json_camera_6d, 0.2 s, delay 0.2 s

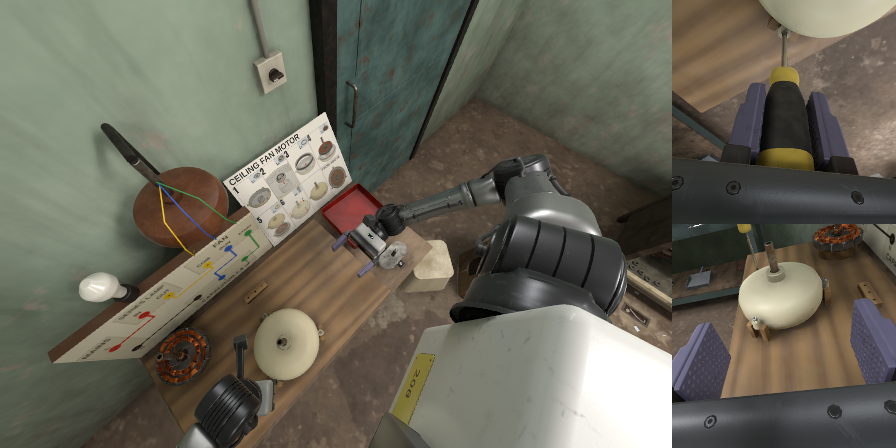R 35 100 701, -73 65 -22, -68 -66 32, 94. L -172 371 551, 0 45 89, 100 -5 3, 29. Base. Camera 1675, 0 -44 -90
{"right": {"position": [0.035, 0.100, 0.701], "rotation": [-0.062, -0.381, -0.923, -0.679, -0.662, 0.319], "gripper": 0.094}, "left": {"position": [-0.172, 0.371, 0.551], "rotation": [-0.060, -0.893, 0.446, 0.998, -0.052, 0.030], "gripper": 0.029}, "base": [0.000, 0.000, 0.000]}

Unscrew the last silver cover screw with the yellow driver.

{"right": {"position": [0.036, 0.100, 0.701], "rotation": [-0.063, -0.381, -0.923, -0.678, -0.662, 0.319], "gripper": 0.094}, "left": {"position": [-0.171, 0.370, 0.554], "rotation": [-0.855, -0.468, 0.222, 0.518, -0.771, 0.370], "gripper": 0.000}, "base": [0.000, 0.000, 0.000]}
